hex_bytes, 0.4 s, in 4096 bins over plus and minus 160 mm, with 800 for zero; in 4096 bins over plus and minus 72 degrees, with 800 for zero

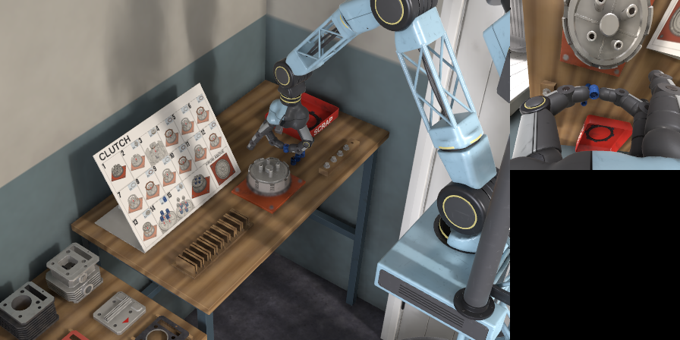R 103 1402 1755, -4 100 2, -92 -4 40, 13, tips 0 -20 157, 30 99 175, 0 16 160, -30 98 175. Base. Camera 1486, 1 65 76, 100 -1 0

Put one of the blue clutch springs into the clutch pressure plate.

A8891E6BF81081657EFFF800800800800800800800800800800800800800800800
